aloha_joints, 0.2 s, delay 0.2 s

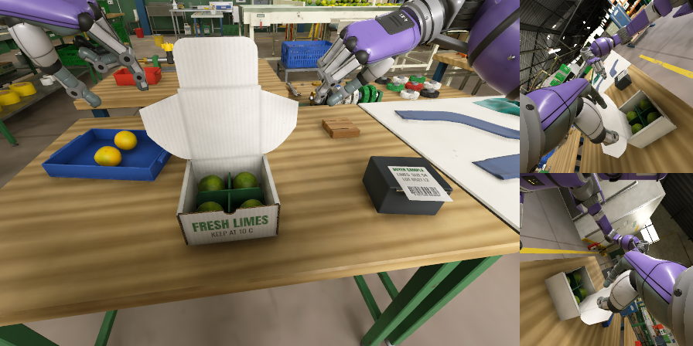R joints 124 51 -61 77 138 -86 -89, 554 -167 234, 29 48 -83, -46 83 32, 12, tips 15 27 124, 16 64 124, 6 43 73, -10 40 65. L joints 125 50 -52 91 118 -80 -45, 540 135 265, 25 -26 -93, 0 96 -26, 35, tips 15 -13 124, 15 -81 125, 6 -43 74, -10 -40 66. Torso joints 268. Base. Head -8 38. Camera 212 -12 363, 78 -11 -62, -14 -99 0
[2.182, 0.864, -0.912, 1.585, 2.056, -1.393, -0.785, 0.36, 0.015, -0.013, 0.124, 0.015, -0.081, 0.125, 0.006, -0.043, 0.074, -0.010, -0.040, 0.066, 2.170, 0.896, -1.066, 1.343, 2.411, -1.501, -1.550, 0.12, 0.015, 0.027, 0.124, 0.016, 0.064, 0.124, 0.006, 0.043, 0.073, -0.010, 0.040, 0.065, 0.268, 0.000, 0.000, 0.000, -0.139, 0.663]

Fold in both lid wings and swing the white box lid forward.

[2.088, 0.751, -0.822, 1.277, 2.242, -1.640, -1.464, 0.37, 0.015, -0.013, 0.124, 0.015, -0.081, 0.125, 0.006, -0.044, 0.073, -0.010, -0.040, 0.066, 2.193, 0.788, -1.078, 1.213, 2.435, -1.615, -1.709, 0.16, 0.015, 0.026, 0.124, 0.015, 0.068, 0.125, 0.006, 0.043, 0.075, -0.010, 0.040, 0.066, 0.270, 0.000, 0.000, 0.000, -0.141, 0.665]
